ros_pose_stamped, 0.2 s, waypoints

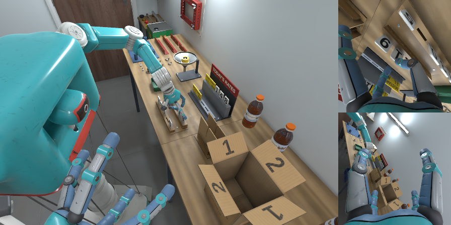R 349 -258 521, 37 93 -7, 93 -37 2, 126, tips 0 -73 123, 72 0 123, 0 72 123, -72 0 123. L 443 302 96, 37 7 -93, -85 -37 -37, 15, tips 0 10 123, 96 0 108, 0 -18 123, -96 0 108. Base. Camera 425 -378 779, -3 69 -73, 100 3 -1
right_pose: {position: {x: 0.3487, y: -0.2584, z: 0.5207}, orientation: {x: -0.601, y: -0.418, z: -0.567, w: 0.377}}
right_gripper: {position: 0.1261}
right_thumb: {thumb_x: 0.0000, thumb_y: -0.0725, thumb_z: 0.1232}
right_index: {index_x: 0.0724, index_y: 0.0000, index_z: 0.1233}
right_middle: {middle_x: 0.0000, middle_y: 0.0724, middle_z: 0.1233}
right_ring: {ring_x: -0.0724, ring_y: 0.0000, ring_z: 0.1233}
left_pose: {position: {x: 0.4431, y: 0.3017, z: 0.0963}, orientation: {x: -0.817, y: 0.544, z: -0.136, w: 0.135}}
left_gripper: {position: 0.0150}
left_thumb: {thumb_x: 0.0000, thumb_y: 0.0100, thumb_z: 0.1229}
left_index: {index_x: 0.0957, index_y: 0.0000, index_z: 0.1082}
left_middle: {middle_x: 0.0000, middle_y: -0.0184, middle_z: 0.1234}
left_ring: {ring_x: -0.0957, ring_y: 0.0000, ring_z: 0.1081}
base: {forward: 0.0000, left: 0.0000, turn_left: 0.000}

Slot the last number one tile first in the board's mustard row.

left_pose: {position: {x: 0.4446, y: 0.3038, z: 0.0790}, orientation: {x: -0.817, y: 0.544, z: -0.136, w: 0.135}}
left_gripper: {position: 0.0153}
left_thumb: {thumb_x: 0.0000, thumb_y: 0.0106, thumb_z: 0.1232}
left_index: {index_x: 0.0983, index_y: 0.0000, index_z: 0.1055}
left_middle: {middle_x: 0.0000, middle_y: -0.0185, middle_z: 0.1233}
left_ring: {ring_x: -0.0983, ring_y: 0.0000, ring_z: 0.1055}
base: {forward: 0.0001, left: 0.0000, turn_left: 0.000}
